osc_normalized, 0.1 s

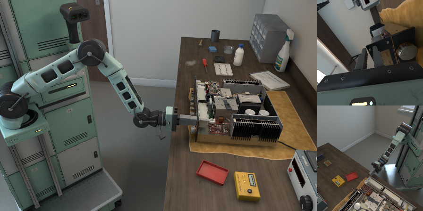R 696 457 923, 69 72 0, -13 13 -98, 16. Camera 1265 -207 1603, -63 52 -57, 63 78 2

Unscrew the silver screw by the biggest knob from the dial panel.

[0.000, 0.000, 0.000, 0.231, 0.237, 0.003, 0.70]
